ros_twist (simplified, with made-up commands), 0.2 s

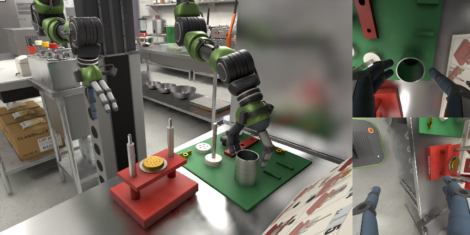R 225 -225 1037, 43 -1 -90, 90 -3 43, 126, tips 0 -75 146, 12 74 147, -12 74 147. L 608 -8 959, 0 0 -100, 99 -14 0, 73, tips 0 46 145, 12 -45 147, -12 -45 146. Camera 897 -526 1307, -68 62 -39, 67 74 -1

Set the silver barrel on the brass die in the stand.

right_twist: {linear: {x: 0.002, y: 0.000, z: 0.000}, angular: {x: 0.00, y: 0.00, z: 0.00}}
right_gripper: {position: 0.126}
right_thumb: {thumb_x: 0.000, thumb_y: 0.000, thumb_z: 0.000}
right_index: {index_x: 0.000, index_y: 0.000, index_z: 0.000}
right_middle: {middle_x: 0.000, middle_y: 0.000, middle_z: 0.000}
left_twist: {linear: {x: 0.002, y: 0.001, z: -0.060}, angular: {x: 0.00, y: 0.00, z: 0.00}}
left_gripper: {position: 0.069}
left_thumb: {thumb_x: 0.000, thumb_y: 0.000, thumb_z: 0.000}
left_index: {index_x: 0.000, index_y: 0.000, index_z: 0.000}
left_middle: {middle_x: 0.000, middle_y: 0.000, middle_z: 0.000}
